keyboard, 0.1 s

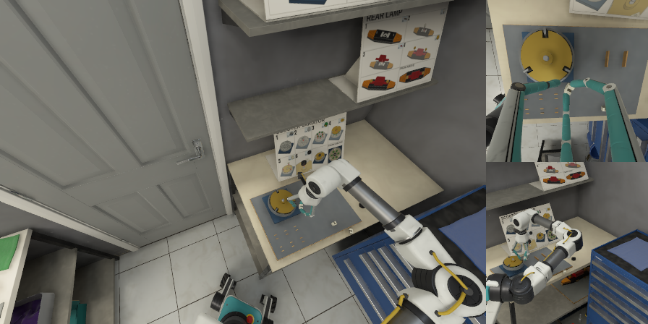R 251 802 322, 2 99 12, 99 0 -14, 24, tips 0 -22 199, 14 6 198, -15 7 198. Base. Camera 918, 0 82 58, 100 1 0

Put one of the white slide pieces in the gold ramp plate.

> a2 f6 w4 x15
